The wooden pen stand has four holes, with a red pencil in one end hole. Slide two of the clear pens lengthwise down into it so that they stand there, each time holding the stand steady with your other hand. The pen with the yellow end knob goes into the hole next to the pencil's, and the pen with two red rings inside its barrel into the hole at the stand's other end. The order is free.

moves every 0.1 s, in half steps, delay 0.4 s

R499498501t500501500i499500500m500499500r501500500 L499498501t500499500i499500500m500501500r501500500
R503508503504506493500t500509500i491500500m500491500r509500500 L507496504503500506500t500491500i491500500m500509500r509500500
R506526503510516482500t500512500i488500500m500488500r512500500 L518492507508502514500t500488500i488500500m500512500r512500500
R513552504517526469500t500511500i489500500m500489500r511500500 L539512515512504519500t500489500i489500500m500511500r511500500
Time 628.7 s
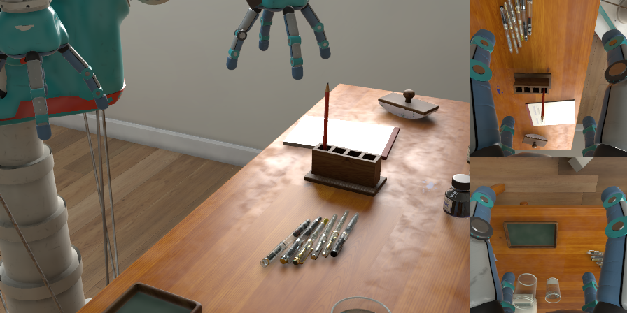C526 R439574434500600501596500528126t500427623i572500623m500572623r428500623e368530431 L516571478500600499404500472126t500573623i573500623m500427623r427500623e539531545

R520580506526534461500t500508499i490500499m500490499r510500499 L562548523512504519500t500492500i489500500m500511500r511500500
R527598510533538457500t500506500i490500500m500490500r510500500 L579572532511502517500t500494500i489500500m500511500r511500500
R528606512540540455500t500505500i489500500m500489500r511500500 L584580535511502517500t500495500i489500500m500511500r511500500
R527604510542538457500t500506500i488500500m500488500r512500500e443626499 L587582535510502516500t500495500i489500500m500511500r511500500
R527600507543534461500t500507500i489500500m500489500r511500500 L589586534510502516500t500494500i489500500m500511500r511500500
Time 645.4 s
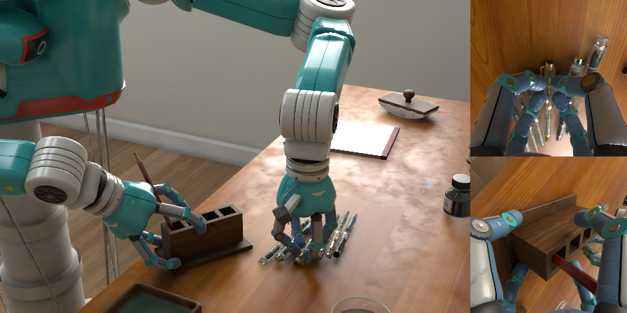C526 R476631449566568533575448458073t500456623i543500623m500543623r457500623e370585443 L523636448500600501405500470013t500513621i512500620m500487621r486500621e536569517

Rt500502499i497500499m500496498r503500499
Rt500506497i490500496m500488495r510500496
Rt500510495i484500493m500478492r517500493
Rt500512495i482500493m500479493r519500493 L500498503
hold
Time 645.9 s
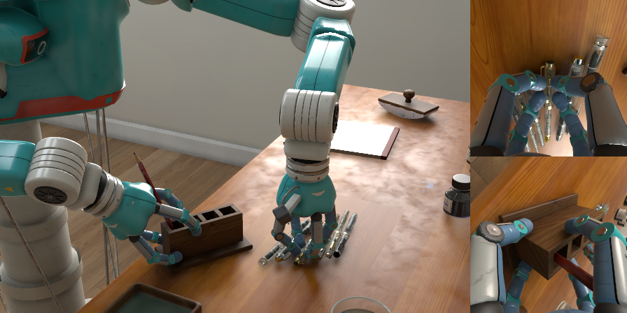C526 R476631449565568533575448458051t500469624i531500624m500533624r468500624e370585443 L523636448500600501405500470012t500513621i512500621m500487621r486500622e536569517

Rt500511496 L500486503496502504500
Rm500481494 L500460503490506518500
L500434503484512530500
L500422503480516534500
L494420503477518536500
L483422505473518541500
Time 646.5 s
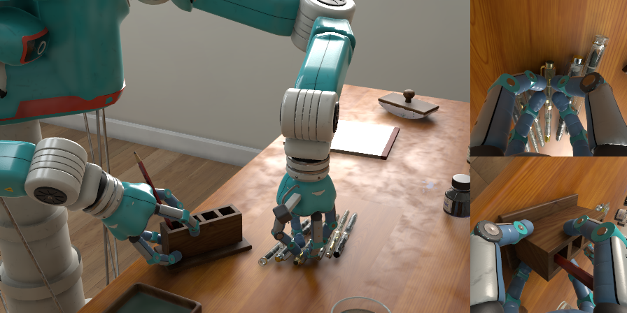C526 R476631449565568533575448458048t500470622i530500623m500531623r469500623e370585443 L523635448499600500404499471012t500513621i512500621m500487621r486500622e537569518

L467422509468520545500
L449424514461522549500
L436426515457520553500
L431428515453518555500
L428434515450518552500
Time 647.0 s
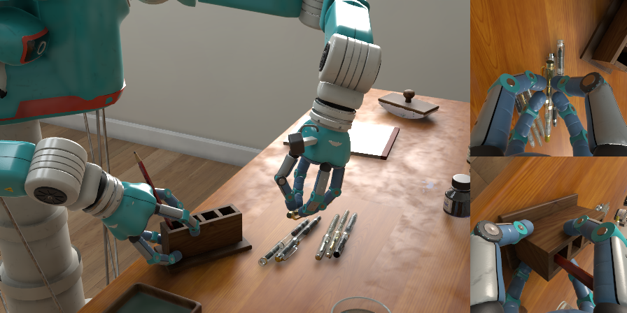C526 R476631449566568533575448458048t500470622i530500623m500531623r469500623e370585443 L521616448466593483407464488012t500513621i512500621m500487621r486500622e540561529

L426440516448516550500
L429460513450512549500
L432496508450508546500
L439524501456504540500
Ri483501494r517501494 L451532498466502531500
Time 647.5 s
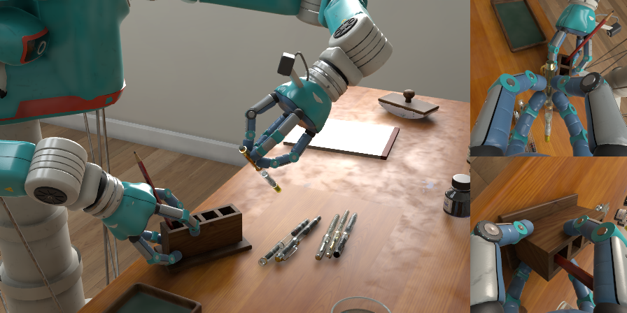C526 R476631449565568533575448458048t500470622i530500623m500531623r469500623e370585443 L504596451425555462435429526012t500513621i512500621m500487621r486500622e540566544

Ri483501494r517501494 L465526498477500520500
Ri483501494r518501494 L483512500
Ri483501494r518501494 L496502501499500501500
Ri483501494r518501494
Ri483502494r517502494
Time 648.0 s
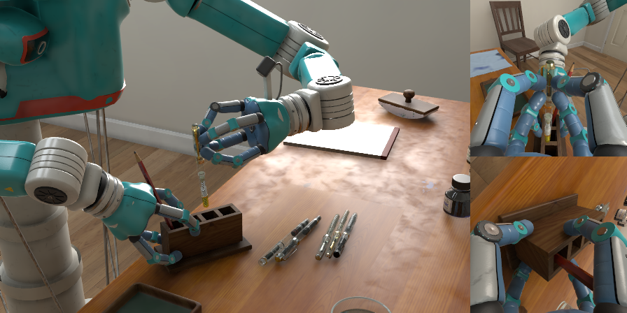C526 R476631449565568533575448458048t500470622i530500623m500531623r469500623e370585443 L488594452411508455464427559012t500513621i512500621m500487621r486500622e528593548

Ri483502494r517502494
Ri483502494r517502494
Ri483502494r518502494 L500502506500500503500
Ri483502494r518502494 L500504508498500507500
Ri483502494r517502494 L500506508
Ri483502494r517502494 L500508506499500504500
Ri483502494r518502494 L500510503
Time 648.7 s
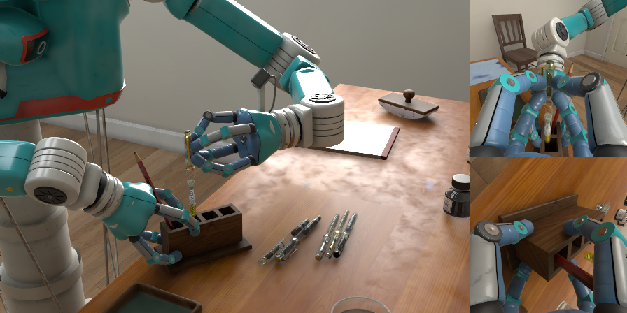C526 R476631449566568533575448458048t500470622i530500623m500531623r469500623e370585443 L485596452411500455468430564012t500513621i512500621m500487621r486500622e525597548

Ri483502494r518502494 L500508503
Ri483502494r518502494 L499508501
Ri483502494r518502494 L499508501
Ri483502494r518502494 L499508501
Ri483502494r518502494 L500508503
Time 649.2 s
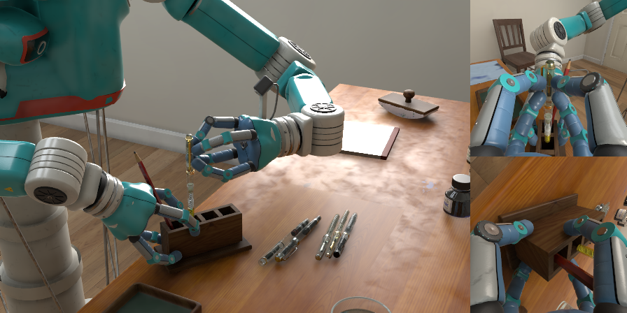C526 R476631449566568533575448458048t500470622i530500623m500531623r469500623e370585443 L485599453411496455471429564012t500513621i512500621m500487621r486500622e523599549

Ri483502494r518502494 L500510503
Ri483502494r518502494 L499510501
Ri483502494r518502494 L499508501
Ri483502494r518502494 L500508500
Ri483502494m499481494r518502494 L500508500
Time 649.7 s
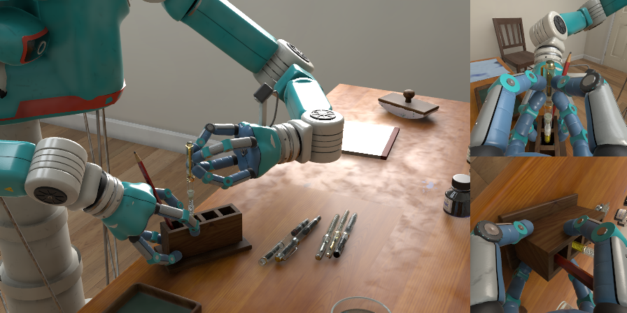C526 R476631449566568533575448458048t500470622i530500623m500531623r469500623e370585443 L485602453411496455471429564012t500513621i512500621m500487621r486500622e522600549

Ri483503494m499481494r518503494 L499508501
Ri483503494m499481494r518503494 L499508501
Ri483503494r518503494 L500508503
Ri483503494r518503494 L500508500
Ri483503494r518503494 L500510500
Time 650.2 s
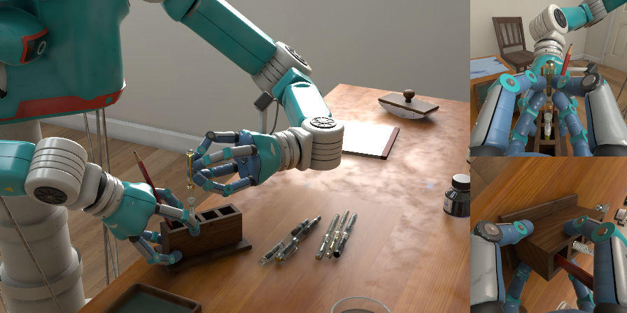C526 R476631449566568533575448458048t500470622i530500623m500531623r469500623e370585443 L485605453411496455471429564012t500513621i512500621m500487621r486500622e521602549

Ri483503494r518503494 L499508501
Ri483503494r518503494 L500508503
Ri483503494r518503494 L500508503
Ri483503494r518503494 L499508501
Ri483503494r518503494 L500508500
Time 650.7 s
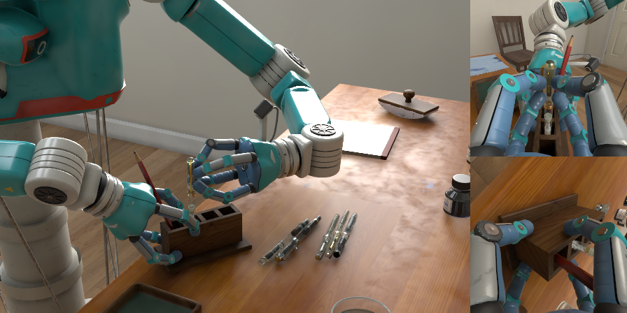C526 R476631449566568533575448458048t500470622i530500623m500531623r469500623e370585443 L485608453411496455471429564012t500513621i512500621m500487621r486500622e520603549

Rt500510497i483503494r518503494 L500508500
Ri483503494r518503494 L499508501
Ri483503494r518503494 L499508501
Ri483503494r518503494 L499510501
Ri483503494m499481494r518503494 L499496501
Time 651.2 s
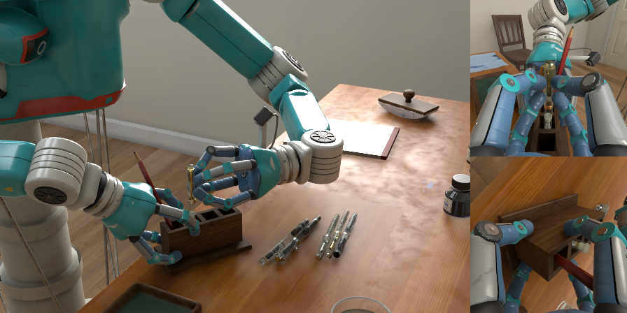C526 R476631449566568533575448458048t500470622i530500623m500531623r469500623e370585443 L485611453411496455471429564012t500513621i512500621m500487621r486500622e520604549

Ri483503494m499481494r518503494 L500496503
Ri483503494m499481494r518503494 Lr514500492
R499498501i483503493m499481493r518503493
Ri483503493m499481493r518503493
Ri483503494r518503494
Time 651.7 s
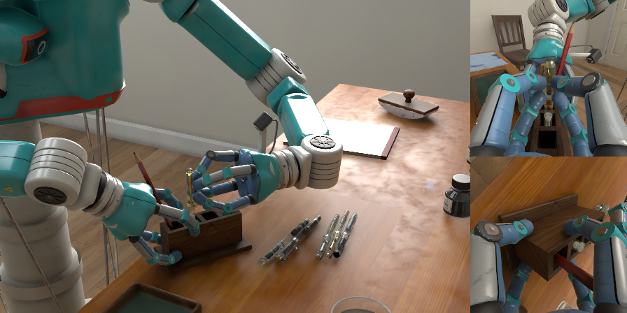C526 R476631449566568533575448458048t500470623i530500623m500531623r469500623e370585443 L484612453411495455471429564012t500512620i512500621m500487621r486500622e519605548

Ri483503494m499482494r517503494 Li489500494r513500493
Ri483503494m499482494r517503494 Lt500498499i495500497m500506497r508500496
Ri483503494m499482494r517503494 Lt500505501i504500500m500498500r499500499
Ri483503494m499481494r517503494 Lt500508503i508500502m500493502r494500501
Ri483503494m499481494r518503494 Lt500509503i510500503m500492502r493500501
Ri483503494m499481494r518503494 Lt500505502i507500503m500493502
Ri483503494m499481494r518503494 Li503500501r497500501
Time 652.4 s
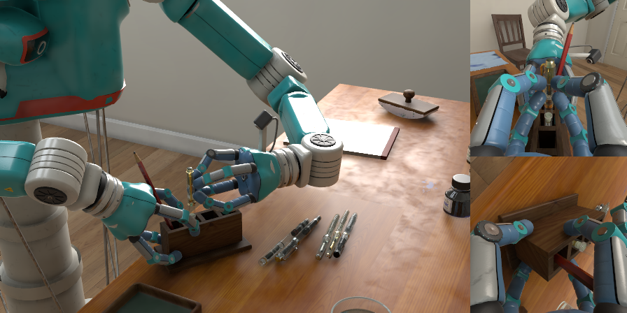C526 R476631449566568533575448458048t500470623i530500622m500531623r469500623e370585443 L485612453411496455471429564012t500512620i512500621m500487621r485500622e519604548

Ri483503494r518503494 Li501500500m500499500
Ri483503494m499481494r518503494 L507496504501500499500
Ri483503494r518503494 L528488514509500492500
Ri483503494r518503494 L549480522516500482500
Ri483503494r518503494 L558478522526500472500
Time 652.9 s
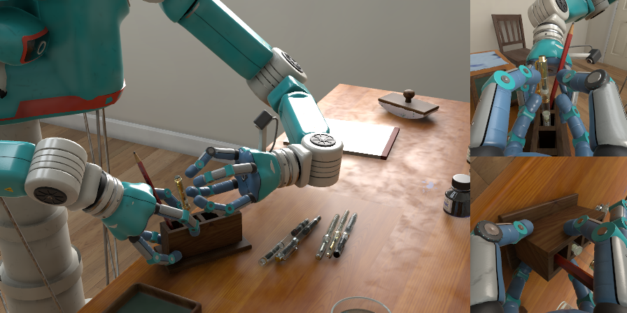C526 R475631449566568533575448458048t500470623i530500622m500531623r469500623e370585443 L485612453411496455471429564028t500521623i520500623m500479623r479500623e519604548

Ri483503494m499481494r518503494 L555482513534498464500
Ri483503494r518503494 L541490496542496457500
Ri483503494r518503494 L530498482546494450500
Ri483503494r518503494 L526498478546492447500
Ri483503493m499481493r518503493 L524498479546490447500
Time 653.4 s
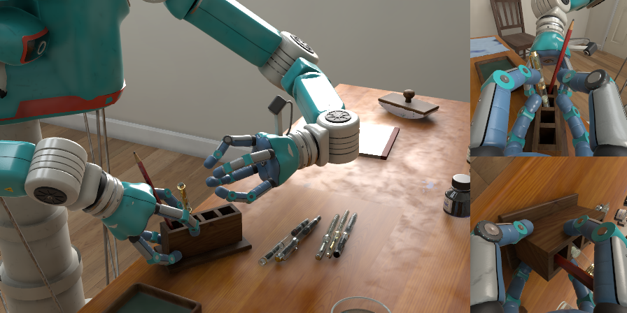C526 R476631449566568533575448458048t500470623i530500622m500531623r469500623e370585443 L494609457411512455462426556028t500521623i521500623m500479623r479500623e527595552

Ri483503493m499481493r518503493 L524500479545486445500
Ri483504494m499481494r518504494 L526502478542484445500
Ri483504494m499482494r518504494 L524508479539482445500
Ri483504494m499482494r518504494 L520520480537482444500
Ri483504494m499481494r518504494 L512542480535482447500
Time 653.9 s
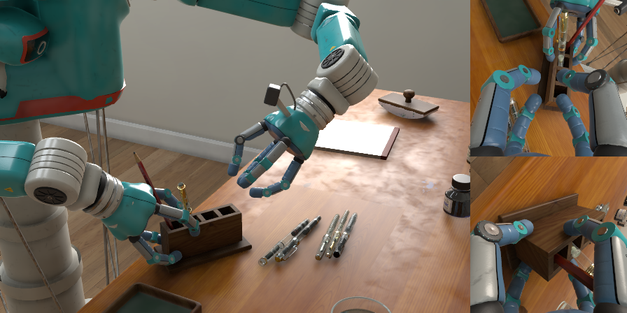C526 R475631449566568533575448458048t500470623i530500622m500531623r469500623e370585443 L503610453432566467427436523028t500521623i521500623m500479623r479500623e539569543

Ri483504494m499481494r518504494 L506558483527482451500
Ri483504494m499481494r518504494 L502556487520486461500
Ri483504494r518504494 L500540492513492473500
Ri483504494m499481494r518504494 L500520497506496486500
Ri483504494m499481493r518504493
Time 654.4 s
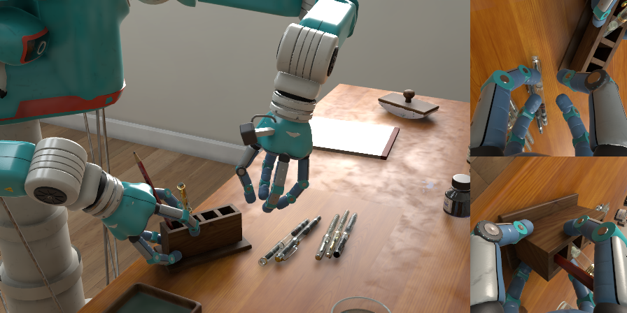C526 R475631449566568533575448458048t500470623i530500622m500531623r470500623e370585443 L510616448478597490403478492028t500521623i521500623m500479623r479500623e540562524

Ri483504494m499481493r518504493
Ri483504494m499481494r518504494
Ri483504494m499482494r518504494 Lt500493500i494500500m500505500r506500500
Ri483504494m499482494r518504494 L499502501t500492500i493500500m500507500r508500500
Ri483504494m499481494r518504494 L499508501t500495498i493500498m500506498r507500498
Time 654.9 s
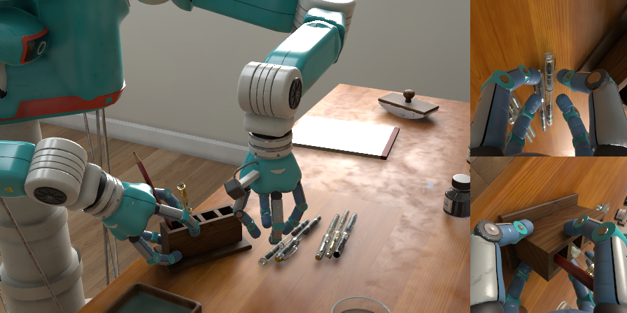C526 R475631449566568533575448458048t500470623i530500622m500531623r469500623e370585443 L511626446500600500401500483028t500521623i521500623m500479623r479500623e536566514

Ri483504494m499481494r518504494 L499510501501498501500t500496500i496500500m500503500r504500500
Ri483504494m499481494r518504494 L499510501t500496500i495500500m500504500r505500500
Ri483504493m499481493r518504493 L499508501i497500501r503500501
Ri483504494m499481493r518504493 L499508501i496500500m500504500r504500500
Ri483504494m499481493r518504493 L500508500t500497498i496500498m500504498r504500498
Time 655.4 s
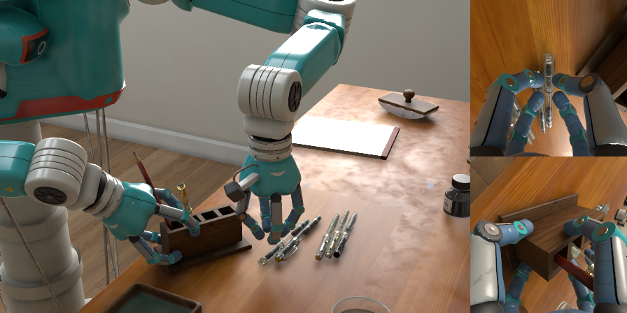C526 R475631449566568533575448458048t500470623i530500622m500531623r470500623e370585443 L511627446500600500401500484016t500514623i515500623m500484623r485500623e536567514

Ri483504494m499482494r518504493 L501510501t500499500i499500500m500500501r501500500
Ri483504494m499482494r518504494 L500508503t500498499i497500499m500502499r503500499
Ri483504494m499482494r518504494 L499508501t500495498i492500496m500507497r508500496
Ri483504494r518504494 L499508501t500501500i500500501m500501500r500500501
Ri483504494m499482494r518504493 L499510501t500502501i502500501r498500501
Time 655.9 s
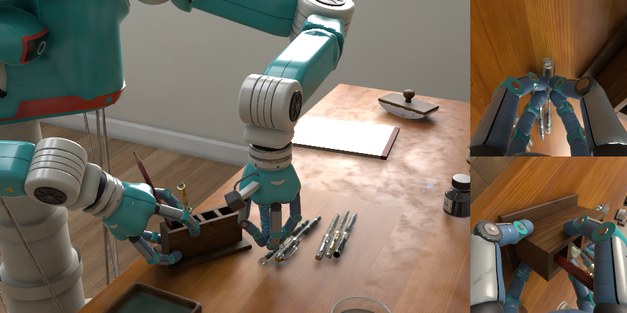C526 R475631449566568533575448458048t500470623i530500622m500531623r470500622e370585443 L510631446500600500402500483006t500509622i510500622m500489622r490500622e536568514

Ri483504494m499481494r518504493 L499510501t500502501
Ri483504494m499482494r518504493 L500510500
Ri483504494m499482494r518504493 L499496501
Rt500510497i483504494m499482494r518504493 L500496503i502500501m500500501
Ri483504494m499481493r518504493
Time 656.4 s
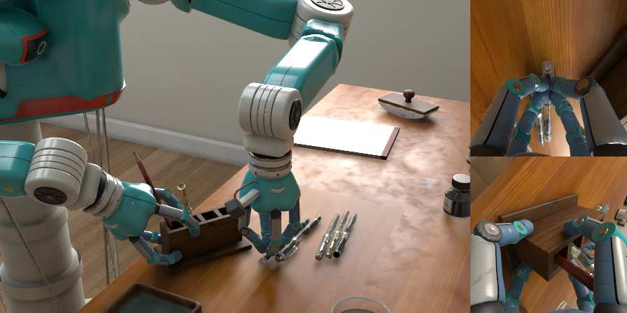C526 R475631449566568533575448458048t500470623i530500622m500531623r470500623e370585443 L510633446500600500402500483006t500510623i509500623m500490622r491500623e535570514

Ri483504493m499481493r518504493
Ri483504494m499481494r518504494
Ri483504494m499482494r518504494 Li499500500
Ri483504494m499482494r518504494 L497498503500498500500t500508500i507500500m500491500r492500500
Ri483504494m499482494r518504493 L493498504i508500500m500489500
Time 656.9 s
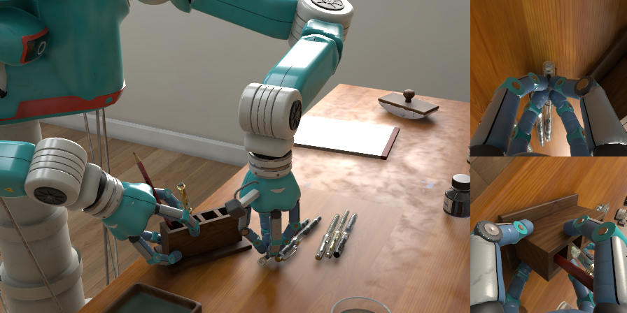C526 R475631449566568533575448458048t500470623i530500622m500531623r470500622e370585443 L510633446500600500402500483006t500510623i510500623m500490623r490500623e535570514

Ri483504494r518504493 L490500507m500488500
Ri483504494r518504493 L490500507499500499500i504500500m500494500
Ri483504494r518504494 L491500508m500499500
Ri483504494r518504494 L491500508
Ri483504494r518504493 Lm500502500
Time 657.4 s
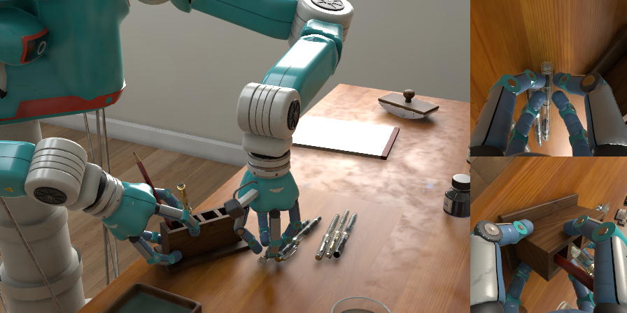C526 R476631449566568533575448458048t500470623i530500622m500531623r470500622e370585443 L510633447500600500402500482019t500517623i515500623m500484623r484500623e535570514

Ri483504494r518504493 L499500501
Ri483504494r518504493 L503500497
Ri483504494r518504494 L503502497
Ri483504494r518504494 L501504499
Ri483504494r518504494 L501506501
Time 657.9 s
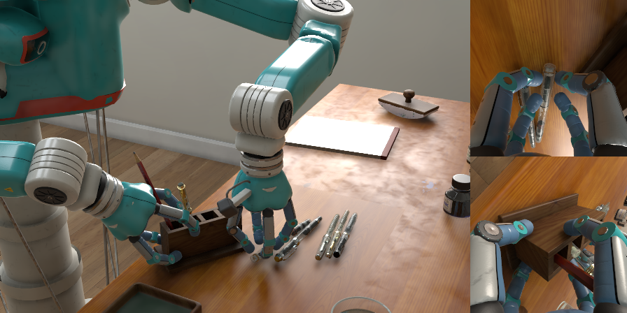C526 R476631449566568533575448458048t500470623i530500622m500531623r470500623e370585443 L508634448500600500402500482024t500518623i518500623m500481623r482500623e535570515

Ri483504494r518504493 L501506501
Ri483504494r518504493
Ri483504494r518504493
Rt500509497i483504494r518504493
Ri483504494r518504494 Lm500500501
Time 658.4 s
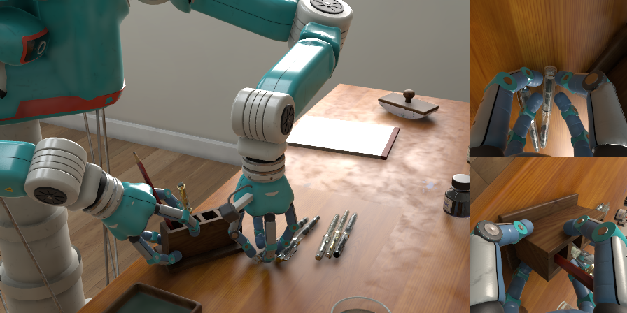C526 R475631449566568533575448458048t500470623i530500622m500531623r470500623e370585443 L508636447500600500402500482023t500518623i518500623m500482623r482500623e535571514

Ri483504494r518504494 Li495500500m500499500r505500500
Ri483504494r518504494
Ri483504494r518504494 Li495500500
Ri483504494r518504493 Lt500498499i497500498m500503499r503500498
Ri483504494r518504493 Lt500493497i491500495m500510496r510500495
Ri483504494r518504493 Lt500489495i484500491m500517493r516500491
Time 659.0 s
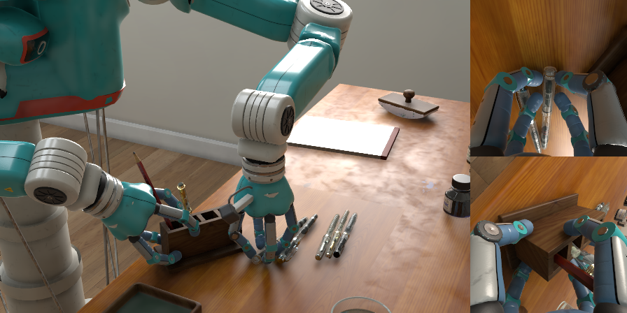C526 R475631449566568533575448458048t500469623i530500622m500531623r470500622e370585443 L508636447500600500402500482023t500518623i518500623m500482623r482500623e535571514

Ri483504494r518504494 Lt500488494i483500490m500517491r518500490
Ri483504494r518504494 Lt500490495m500515492
Ri483504494r518504494 L500486500497502506500r519500489
Ri483504494r518504494 L501462501491506517500i485500492
Ri483504494m500481494r518504494 L503438503484510527500m500514493
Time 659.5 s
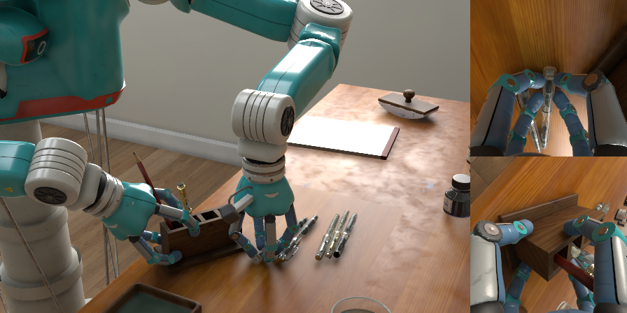C526 R475631449566568533575448458048t500469623i530500622m500531623r470500622e370585443 L508636447500600500402500482018t500516622i514500622m500484622r485500623e535571514

Ri483504494r518504494 L501424504480512534500
Ri483504494r518504493 L500420506478512538500
Ri483504494r518504493 L500422511475514541500
Ri483505494r518504493 L497424523470516546500
Ri483505494r518505493 L491430534463516550500
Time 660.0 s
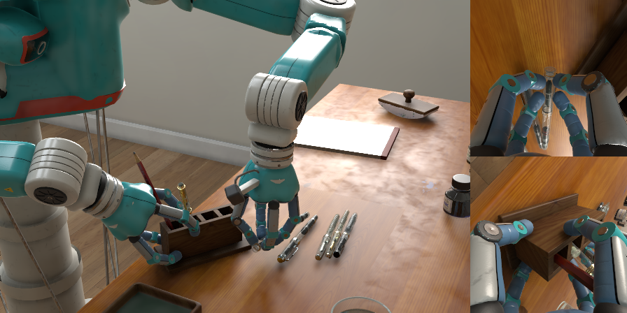C526 R476631449566568533575448458048t500469623i530500622m500531623r470500623e370585443 L509629447489599494402488486017t500515622i513500622m500485622r485500623e537567519

Ri483505494r518505493 L487434541458516555500
Ri483505494r518505494 L485436542455516555500
Ri483505494r518505494 L487438541453514555500e486538578
Ri483505494r518505493 L485440542451512553500e478564569
Ri483505494r518505494 L483452537453508552500m499514493
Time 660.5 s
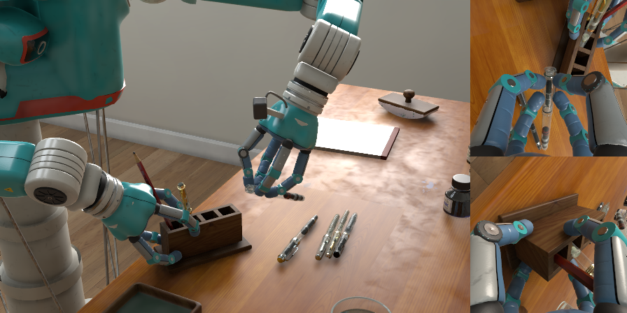C526 R475631449566568533575448458048t500469623i530500622m500531623r470500622e370585443 L507609452450582474414450508017t500515622i513500622m500485622r485500623e541559538

Ri483505494r518505494 L477472517454506548500i486500492m499514493
Ri483505494r518505494 L476492498460504542500m498514493
Ri483505494r518505494 L476506487470504532500m498514493r520500488
Ri483505494r518505493 L482508487480502520500m498514493
Ri483505494r518505493 L490504493491500508500m498514493
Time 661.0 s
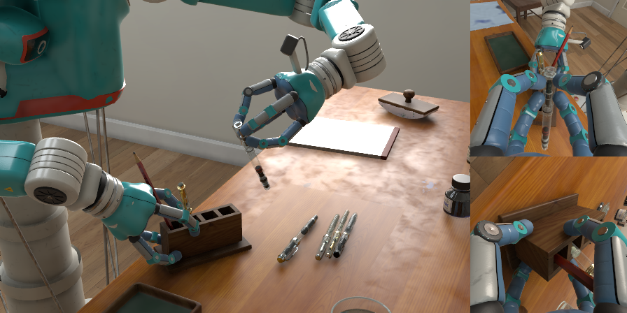C526 R475631449566568533575448458048t500469623i530500622m500531623r470500622e370585443 L503594461418539457444427540017t500515622i513500622m500485622r485500623e537570557

Ri483505494r518505493 Lm498514493r519500488
Ri483505494r518505494 Lm498514493
Ri483505494r518505494 Lm498514493
Ri483505494r518505493 L499498501500500503500m498514493
Ri483505494r518505493 L499502501501500510500m498514493
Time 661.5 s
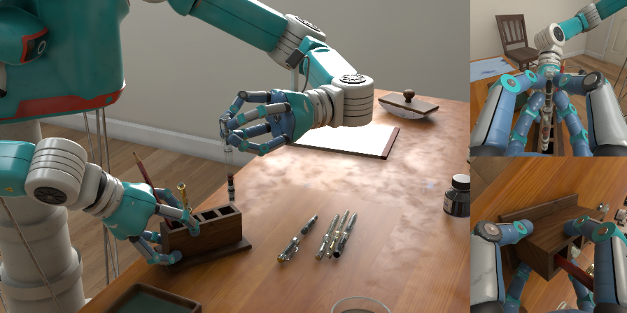C526 R475631449566568533575448458048t500469623i530500622m500531623r470500622e370585443 L497592460411500454467429563017t500515622i513500622m500485622r485500623e529589555

Ri483505494r518505493 L500506500501500513500m498514493
Ri483505494r518505493 L501506501500500508500m498514493
Ri483505494r518505493 L500508503500500506500m497514493
Ri483505494r518505493 L499508501m497514493
Ri483505494r518505494 L499508501m497514493r520500488
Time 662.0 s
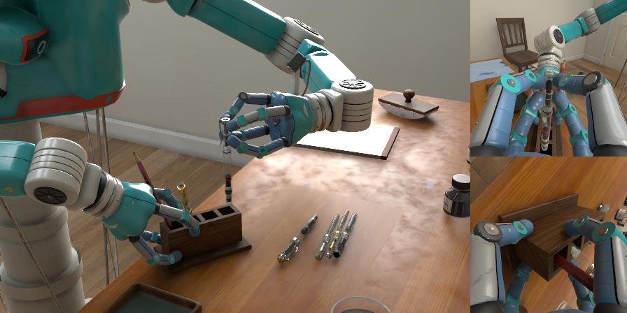C526 R475631449566568533575448458048t500469623i530500622m500531623r470500622e370585443 L497593460411496454471427562017t500515622i513500622m500485622r485500623e528591555

Ri483505494r518505494 L500508500i486500493m497514493
Ri483505494r518505493 L499510501m497514493
Ri483505494r518505493 L499508501m497514493
Ri483505494r518505493 L499508501m497514493
Ri483505494r518505494 L500508500m497514493
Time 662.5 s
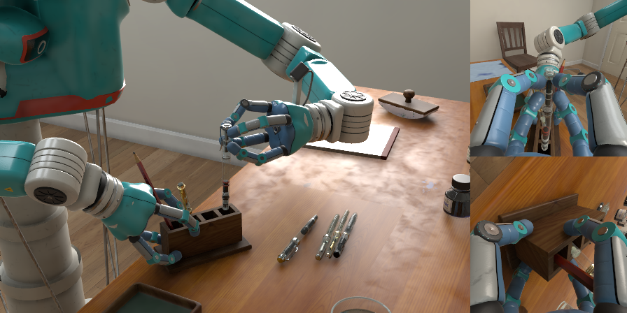C526 R475631449566568533575448458048t500469623i530500622m500531623r470500622e370585443 L497595460412493454474426562017t500515622i513500622m500485622r485500623e527593555

Ri483505494r518505494 L500508500m497514493
Ri483505494r518505493 L501508501m497514493
Ri483505494r518505493 L500508503m497514493
Ri483505494r518505493 L499508501m497514493
Ri483505494r518505493 L499508501t499492496m497513493r520500487
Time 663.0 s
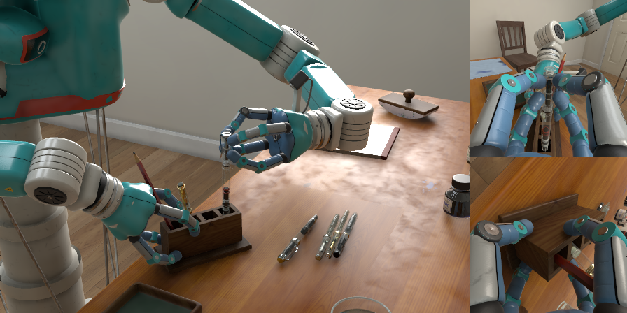C526 R475631449566568533575448458048t500469623i530500622m500531623r470500622e370585443 L497599460412493454474426562017t500515622i513500622m500485622r485500623e526595554

Ri483505494r518505494 L500508500t499492496m497513493
Ri483505494r518505493 L499508501m497513493
Ri483505494r518505493 L499508501m497513494
Ri483505494r518505493 L500510503m496513494
Ri483505494r518505494 L500510500t499492496m496513494
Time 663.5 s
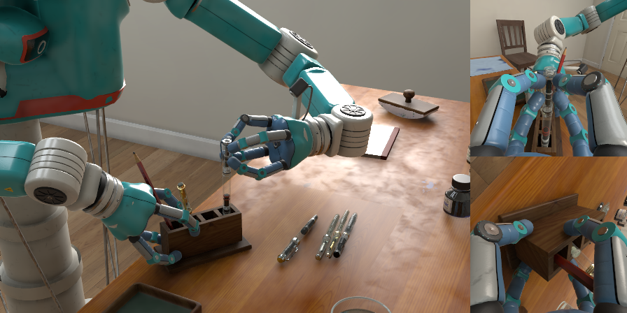C526 R475631449566568533575448458048t500469623i530500622m500531623r470500622e370585443 L497601460412493454473426562017t500515622i513500622m500485622r485500623e525596554

Ri483505494r518505494 L500508500t499492496m496513494
Ri483505494r518505493 L500508500t499492496m496513494r521500487
Ri483505494r518505493 L500508503t499492496i487500493m496513494e504498499
Ri483505494r518505493 L499508501t499492496m496513493
Ri483505494m500481493r518505493 L500508500t499492496m496513493
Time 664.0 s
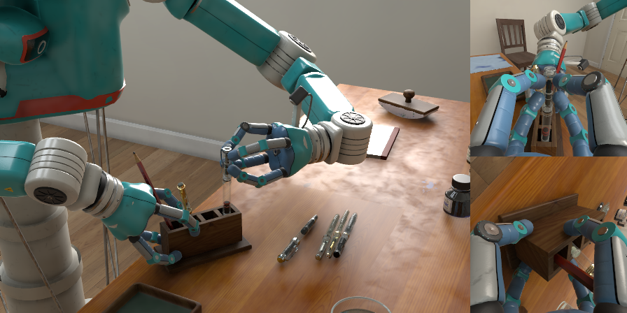C526 R475631449566568533575448458048t500469623i530500622m500531623r470500622e370585443 L497605460412493454474426562017t500515622i513500622m500485622r485500623e524597554

Ri483505494r517505494 L500508500t499492496m496513494
Ri483505494r517505494 L500508503t499492496m496513494
Ri483505494m500482494r517505494 L500508503t499492496m496513494
Ri483505494r518505494 L499506501t499492496m496513494
Ri483505494r518505494 L499498501t499492496m496513493
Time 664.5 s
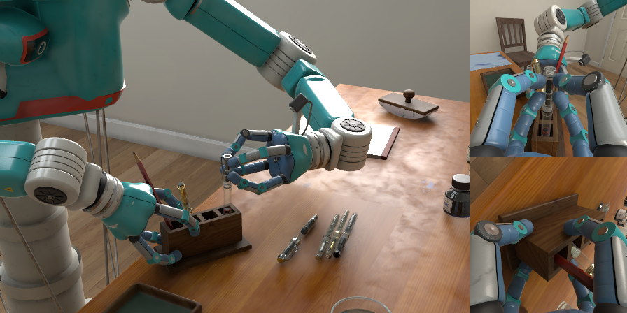C526 R475631449566568533575448458048t500469623i530500622m500531623r470500622e370585443 L497607460412493454474426562017t500515622i513500622m500485622r485500623e524598553

Ri483505494r518505494 Lt499492496m496513493
Ri483505494m500481494r518505494 L501498501t499492496m496513493
Ri483505494r518505494 Lt499492496m496513493
Ri483505494m500482494r518505494 Lt499492496m496513493r521500486
Ri483505494r518505494 Lt499492496m496513493
